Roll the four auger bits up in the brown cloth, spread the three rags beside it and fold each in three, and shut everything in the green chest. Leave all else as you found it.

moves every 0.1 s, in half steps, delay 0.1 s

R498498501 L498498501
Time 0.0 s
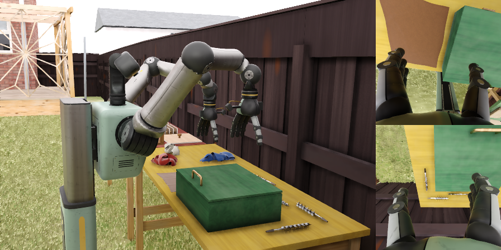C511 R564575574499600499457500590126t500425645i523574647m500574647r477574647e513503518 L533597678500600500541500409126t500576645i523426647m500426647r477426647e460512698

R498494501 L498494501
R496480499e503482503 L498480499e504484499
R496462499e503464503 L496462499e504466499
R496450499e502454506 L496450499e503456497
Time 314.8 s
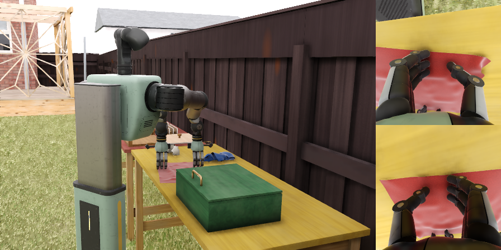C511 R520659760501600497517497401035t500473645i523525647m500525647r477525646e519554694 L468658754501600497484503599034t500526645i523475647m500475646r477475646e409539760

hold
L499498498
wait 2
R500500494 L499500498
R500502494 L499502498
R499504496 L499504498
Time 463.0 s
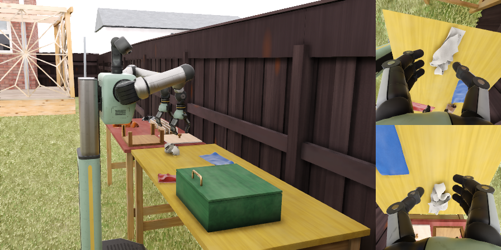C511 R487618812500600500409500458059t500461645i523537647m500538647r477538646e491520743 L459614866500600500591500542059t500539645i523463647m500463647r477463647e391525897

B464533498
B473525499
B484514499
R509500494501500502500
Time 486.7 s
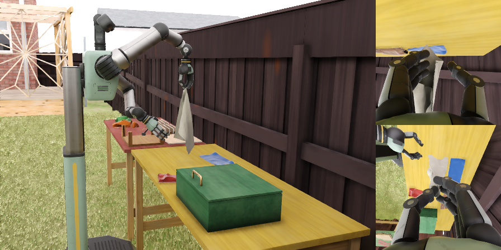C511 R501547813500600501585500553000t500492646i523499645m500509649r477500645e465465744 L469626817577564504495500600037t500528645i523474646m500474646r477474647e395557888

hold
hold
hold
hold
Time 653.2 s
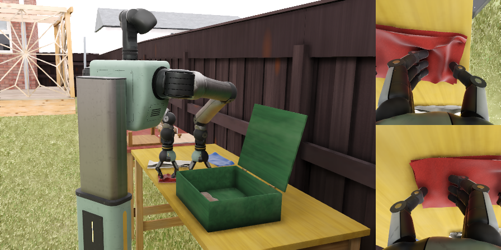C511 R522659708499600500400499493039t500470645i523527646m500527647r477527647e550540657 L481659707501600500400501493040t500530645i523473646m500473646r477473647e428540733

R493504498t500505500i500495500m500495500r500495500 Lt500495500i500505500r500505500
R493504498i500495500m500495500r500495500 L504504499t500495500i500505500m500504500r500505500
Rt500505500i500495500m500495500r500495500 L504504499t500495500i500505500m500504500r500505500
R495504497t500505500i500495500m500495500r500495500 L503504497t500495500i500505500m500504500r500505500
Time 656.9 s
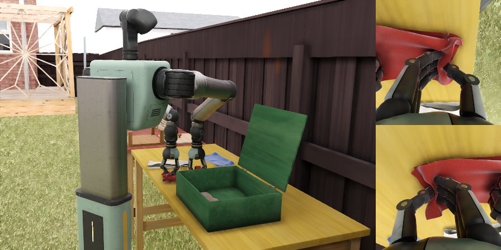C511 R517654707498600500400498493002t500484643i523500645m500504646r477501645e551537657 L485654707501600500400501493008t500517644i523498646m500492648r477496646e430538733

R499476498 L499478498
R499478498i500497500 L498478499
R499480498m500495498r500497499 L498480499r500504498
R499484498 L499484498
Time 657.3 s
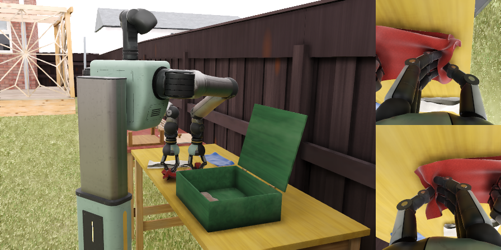C511 R517650707498600500400498493002t500484643i523500645m500504646r477501645e552534656 L485649707501600500400501493007t500516644i523498646m500492648r477496646e429535733

R501488498t500504499m500494498 L499488498
R501494498r500496499 Lm500508497
Lr500504499
Rt500505499i500497499 Lt500494498i500504499m500506498
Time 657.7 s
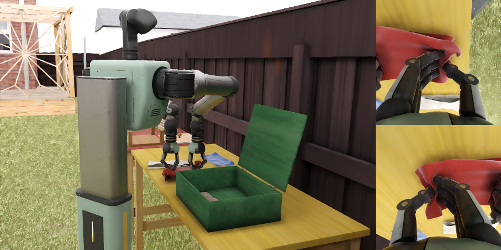C511 R517648707498600500400498493001t500484644i523499646m500503647r477500646e552533656 L485647707501600500400501493003t500515644i523498646m500494647r477498645e429534734

Rt500505498m500494498
hold
Rt500506498r500496499 Li500505498r500504499
hold
Lm500506497
Rm500493497 Lt500493497
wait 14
R498494499 L499494498
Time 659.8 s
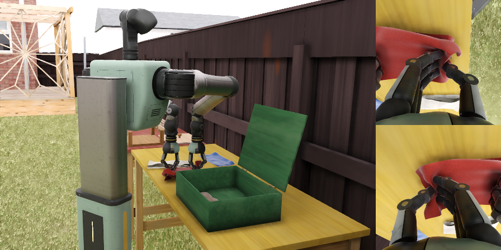C511 R517648707498600500400498493001t500484644i523499646m500503647r477500646e552533656 L485648707501600500400501493003t500515644i523499646m500495647r477498646e429534733

R498488499 L499490498
R497482497 L499484498
R497480497 L499480498
R498476499 L499476498e506484498
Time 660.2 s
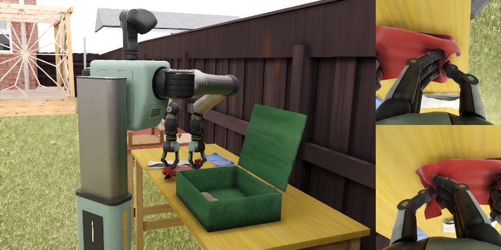C511 R517645707498600500400498493001t500484644i523498646m500503647r477499646e553532656 L485645707501600500400501493003t500515644i523499646m500495647r477499646e428533734

R499472498i500497499 L499474498e506482498
R499468498 L499470498e502480501
R499470496e504484499 L499468496
R499466498e502478499 L499466498
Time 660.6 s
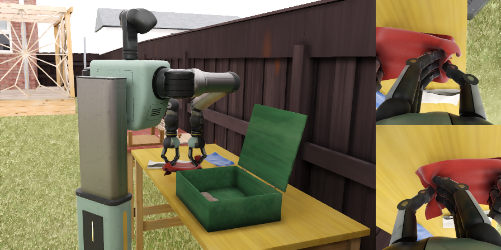C511 R517639707498600500400498493001t500484644i523498646m500503647r477499646e554528655 L485639707501600500400501493003t500515644i523499646m500495647r477499646e428528734

R498464501e500478500 L499464498
R498472499e500484500 L499472496
R499476498 L499476498
R501482496 L498482499
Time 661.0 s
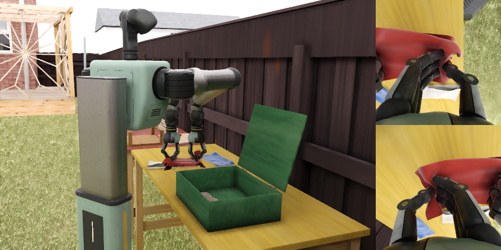C511 R517633707498600500400498493001t500484644i523498646m500503647r477499646e554523654 L486633707501600500400501493003t500515644i523499646m500495647r477499646e427524734

R499486498 L499486498
hold
hold
hold
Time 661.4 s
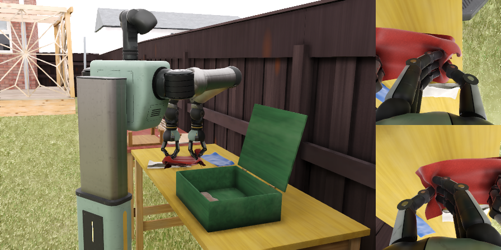C511 R517631707498600500400498493001t500484644i523498646m500502647r477499646e554522654 L486631707501600500400501493003t500515644i523499646m500495647r477499646e427523734

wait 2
R500492494500502500500 L499492498500502500500
R503484489500506500500 L501486498500506500500
R504480484502510499500 L505480497502510499500
R506478482502512499500 L507478496502512499500
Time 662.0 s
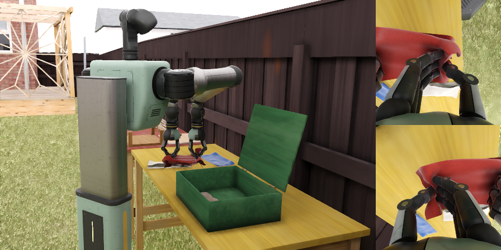C511 R518629706498600500400498497001t500484644i523498646m500502647r477499646e556521652 L486629707501600500400501497003t500515644i523499646m500495647r477499646e427521734

R507474480500514500500 L507474496500514500500
R507472480500516500500 L507472496500516500500
R507472478500516500500 L507470496501516502500
R506470476500518500500 L509470496501518502500
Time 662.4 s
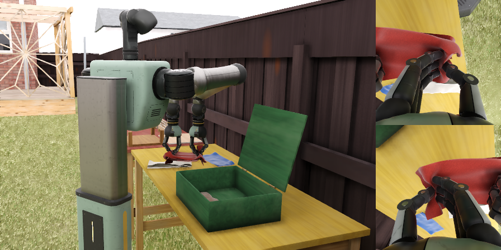C511 R519623702498600501400498509001t500484644i523497646m500502647r477499646e560518648 L488623706501600500400501509003t500515644i523499646m500495647r477499646e428517733

R506466476500518500500 L511468495500518500500
R506466476498518501500 L511466495500518500500
R506466474498520501500 L509464496500520500500
R506466474500520500500 L511466495500520500500
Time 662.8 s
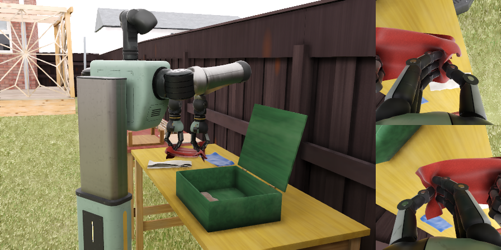C511 R521616696498600500403498523001t500484644i523497646m500502647r477499646e564515643 L491616706501600500403501523003t500515644i523499646m500495647r477499646e429512732

R506466476500520500500e511478480 L511466495498518501500
R504466476500520500500e504464484 L513466495500518500500
R504466476500518500500e504460482 L511466495500518500500
R502468477500516500500e506472482 L511468495500518500500
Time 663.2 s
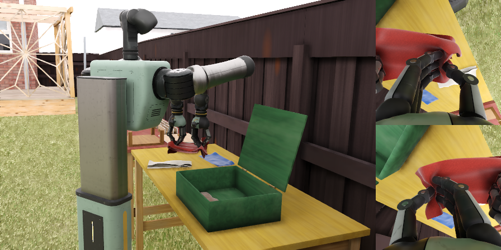C511 R522609692498600501407498537001t500484644i523497646m500502647r477499646e566508639 L494609705501600500407501537003t500515644i523499646m500495647r477499646e430507731

R502470477498516501500 L511470495500518500500
R503472481498516501500 L511470495500516500500
R502474483500514500500e505482486 L510474497500514500500e508478490
R500476484500512500500e501476487 L507478496500512500500m500506498
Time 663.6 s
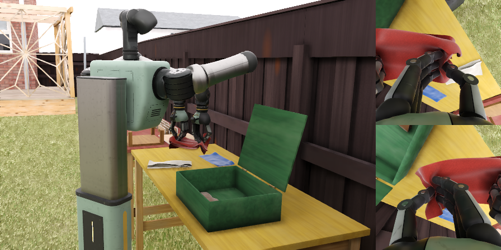C511 R523603688498600501412498548001t500484644i523497646m500502647r477499646e568504634 L496603704501600499412501548002t500515644i523499646m500495647r477499646e432503729

R500480485500512500500e497476490 L507480496500510500500
R499484488500510500500e498480492 L505484497500508500500
L501490498500506500500
R499496498
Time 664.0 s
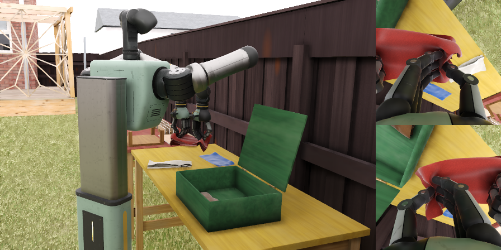C511 R523600685498600501415498553001t500484644i523497646m500502647r477499646e568500632 L498600703501600499415501553002t500515644i523499646m500495647r477499646e432500728

hold
hold
hold
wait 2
L496500499
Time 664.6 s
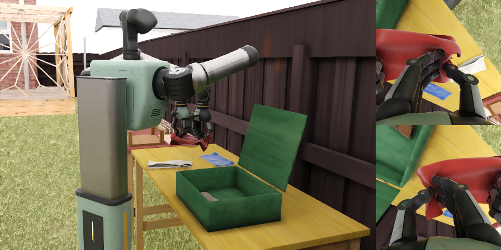C511 R524600685498600501415498553001t500484644i523497646m500502647r477499646e568500632 L498600704501600499415501553002t500515644i523499646m500495647r477499646e432500728

hold
hold
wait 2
B500499495
B500497484
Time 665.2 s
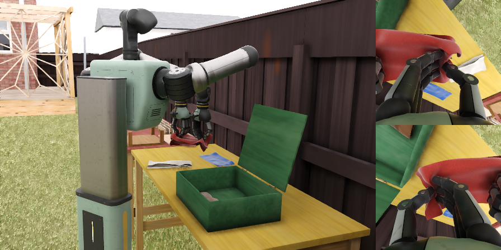C511 R524600685498600501416498554001t500484644i523497646m500502647r477499646e568500632 L498600703501600499416501554002t500515644i523499646m500495647r477499646e433501728

B499494471
B498491459
B498489449
B498487439
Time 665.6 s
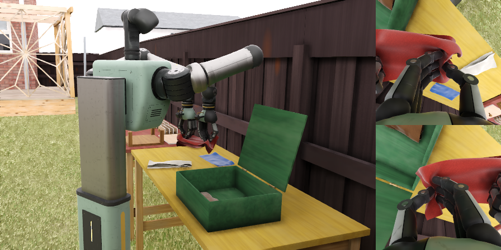C511 R535600673499600501422498563001t500484644i523497646m500502647r477499646e573500614 L511600694501600499423501563002t500515644i523499646m500495647r477499646e450501725

B498486431
B497485427
B497484424
B497484425
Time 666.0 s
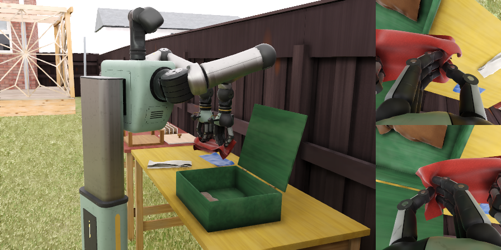C511 R552600646499600501438498578001t500484644i523497646m500502647r477499646e577500580 L534600671500600499438501578002t500515644i523499646m500495647r477499646e480500716

B497485427
B497486432
B498488438
B498490448
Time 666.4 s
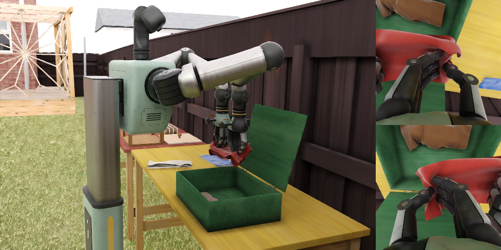C511 R563600616499600502455498589001t500484644i523497646m500502647r477499646e573500548 L550600645500600499455501590002t500515644i523499646m500495647r477499646e506500700

B499492460
B499494471
B500497485
hold
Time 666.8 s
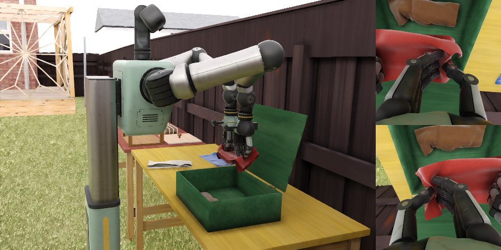C511 R565600604499600502464498593001t500484644i523497646m500502647r477499646e569500535 L555600634500600499464501593002t500514644i523500646m500495647r477499646e517500692

hold
hold
hold
hold
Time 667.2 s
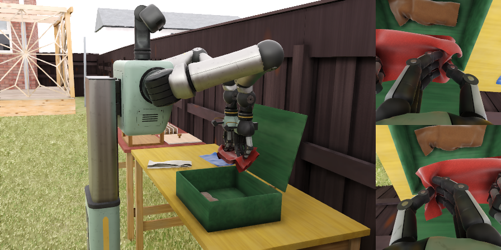C511 R565600604499600502463498593001t500484644i523497646m500502647r477499646e569500535 L555600635500600499464501593002t500514644i523500646m500495647r477499646e517501692

R500506500 L498504501
R502516506500502500500 L497512505500502500500
R501530512 L499526513
R501538518 L501538518
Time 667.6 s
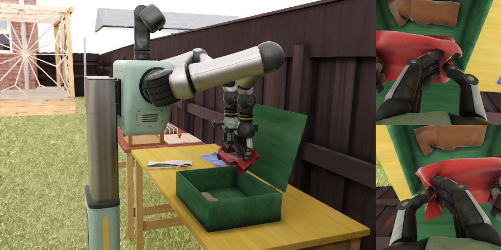C511 R566604605499600502464498593001t500484644i523497646m500502647r477499646e570502537 L555603635500600499465501593002t500514644i523500646m500495647r477499646e517502693

R502546522499502498500 L500548523500502500500
R503554526 L500554525
R503562526 L501560527
R502564524500502500500e504540540 L503564526499502498500e504538509
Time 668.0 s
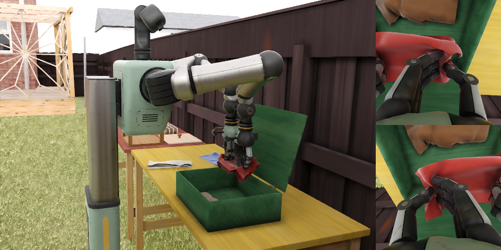C511 R567616611499600502465498594001t500484644i523497646m500502647r477499646e572510544 L556615641500600499465501594002t500514644i523500646m500495647r477499646e518510696

R501568520e504540540 L502568522e503538505
R501566518499502498500 L499568519
R499566513 L497566513
R498562507 L496562507
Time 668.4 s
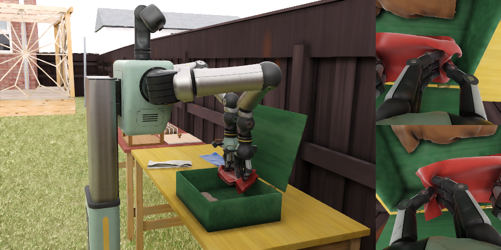C511 R567630615500600501467499594001t500484644i523497646m500502647r477499646e573519552 L556630645500600499466501594002t500514644i523500646m500495647r477499646e519519697

R497558503 L497556503
R500548500 L498548501
R500540494 L499542496
R499536490 L500536492e510522483
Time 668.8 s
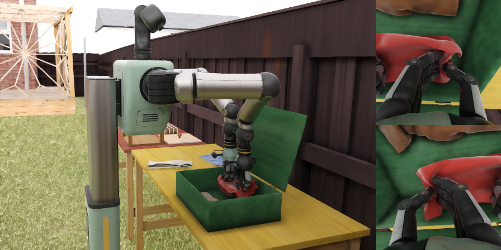C511 R567642615500600501467499594001t500484644i523497646m500502647r477499646e573527554 L556641645500600499466501594002t500514644i523500646m500495647r477499646e520527695

R503532487 L503532487
R504530482 L504528482
R507526480 L505526480
R507522478e501506487 L507522480
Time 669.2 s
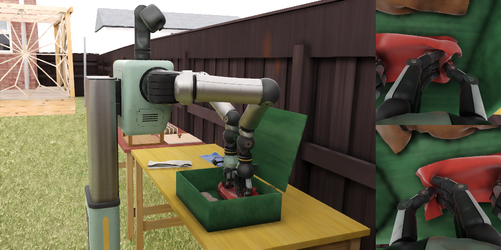C511 R568649612500600501467499594001t500484644i523497646m500502647r477499646e573531553 L558648642501600499466501594002t500514644i523500646m500495647r477499646e522531691

R507518478 L505518478
R505516478 L505516478
R505514478 L505514480
R505514480e501518479 L503514481500502500500
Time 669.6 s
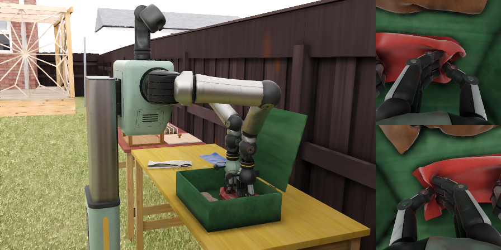C511 R570653607500600501467499594001t500484644i523497646m500502647r477499646e573533550 L559652637500600499466501594002t500514644i523500646m500495647r477499646e524535686

R504512482e500522477 L504512484
R502510485e499522482 L502510485
R503506489 L501506489
R502506491 L500504494
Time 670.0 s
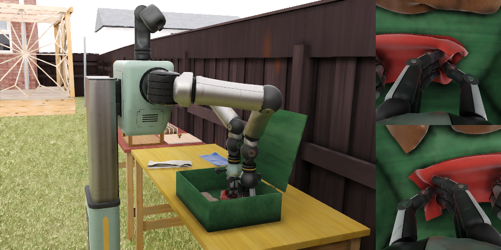C511 R571655604500600501467499594001t500484644i523497646m500502647r477499646e573536545 L560655634500600499467501594002t500514644i523500646m500495647r477499646e525537683

L499502498
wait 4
L500498500
hold
hold
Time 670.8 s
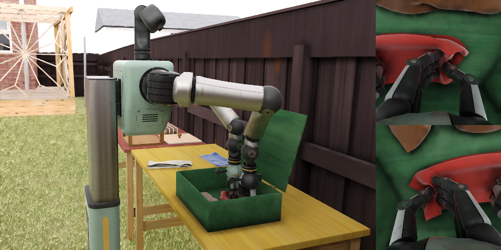C511 R571655604500600501467499594001t500484644i523497646m500502647r477499646e573537545 L561655633500600499467501594002t500514644i523500646m500495647r477499646e526537682

hold
R497502497t500504498i500501499m500497498r500500499 Lt500496498i500501499m500503498r500500499
R498502494t500496500i500514501m500510500r500513501 L497498503t500505500i500488501m500492500r500488501
R500502494t500487501i500523501m500521500r500521501 L497498505t500515501i500475501m500479500r500475501
R498502494t500484501i500526501m500525500r500524501 L497500505t500518501i500478500m500482499r500478500
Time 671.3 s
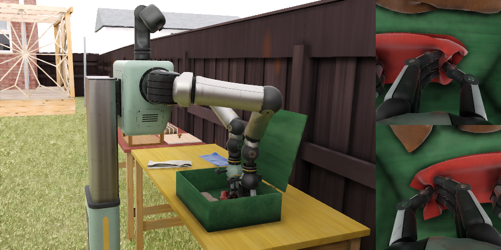C511 R572656603500600501467499594011t500481644i523507646m500510647r477508646e573537544 L561655634500600499467501594012t500518644i523490647m500488647r477490647e525537683

R499498496i500519501 L495500505i500479500m500484500r500484500
R499498496i500515500m500513500r500515500 L495498505m500489500r500488500
R499498496 L495498505m500492500
R498498494 L495498505
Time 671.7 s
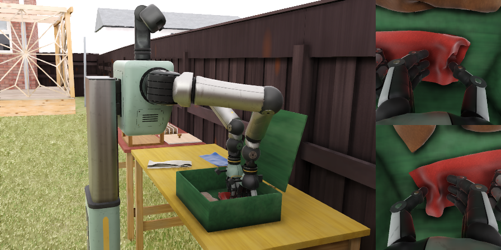C511 R572656602500600501467499594044t500468645i523529647m500530647r477528647e573537544 L560655635500600499467501594043t500532645i523470647m500471647r477472647e525537684

R500498494 L495498505
R500498494 L495498505
R499498496 L495500505
R499500496 L495500505
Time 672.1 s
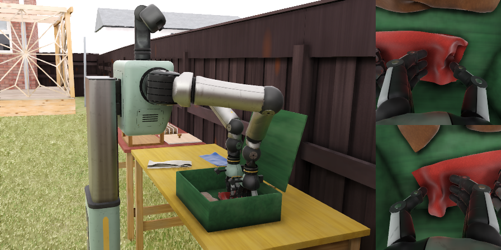C511 R572656601500600501467499594046t500467645i523531646m500531647r477531647e573537542 L560655636500600499467501594046t500532645i523470647m500469647r477470647e525537685

R499500496 L495502505
R500502494 L497502505
L497502505
R498500494 L495500505
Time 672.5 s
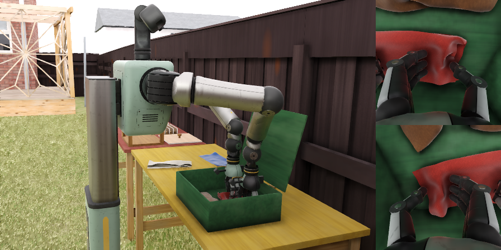C511 R573656600500600501467499594046t500467645i523531646m500531647r477531647e573537542 L560656637500600499467501594046t500532645i523469647m500469647r477470647e524537685

R499500496 L495500505
R499500498 L497500503
R498500499 L498502501
R498502499
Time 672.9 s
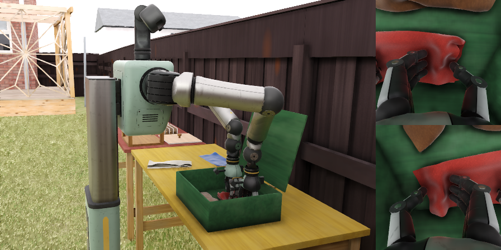C511 R573657599500600501467499594046t500467645i523531646m500531647r477531647e573537541 L559656638500600499467501594046t500532645i523469647m500469647r477470647e524538686

L498500501
hold
hold
R498496501m500499500 L498498501
R498492501 L498494501r500499500
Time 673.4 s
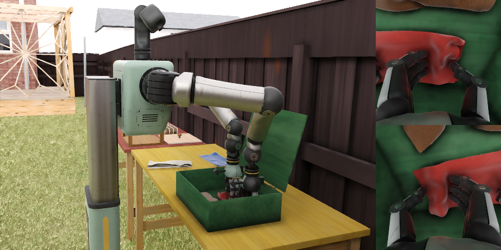C511 R573657599500600501467499594046t500467645i523531646m500531647r477531647e573537541 L559656638500600499467501594046t500532645i523469647m500469647r477470647e524538686

R498488501 L496488499
R496484499 L496482499
R494478500 L496476499
R494472500 L496472499
